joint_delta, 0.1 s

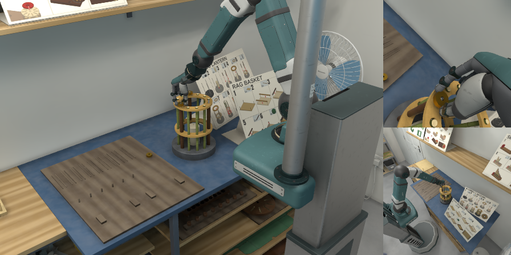R joints -2 21 121 0 0, 577 31 1097, 0 0 -100, 100 3 0, 4, tips 2 33 124, 27 59 126, 7 45 69. Torso joints 778. Base. Camera -541 906 1764, 67 -56 -48, -65 -76 -2

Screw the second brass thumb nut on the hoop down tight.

R500500500500500496t511508498i494492496m500500499 B500500500
